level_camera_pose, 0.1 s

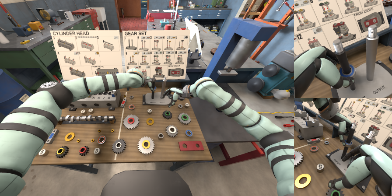R 110 417 348, -47 87 -18, -36 -1 93, 37, tips 13 5 105, 12 73 105, 5 37 62. L 39 428 469, 50 87 1, 2 0 -100, 21, tips 12 -17 104, 12 -62 105, 5 -38 52. Base. Head -1 41. Camera 550, 0 75 66, 100 0 0
R528604337453587482464499593037t500500500i500500500m500500500 L510607367550587501502500400021t500500500i500500500m500500500 B500500500 E500500

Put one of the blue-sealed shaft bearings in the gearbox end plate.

R527604337453587482464499593037 L510615367551586501502500400005t502480495i503520495
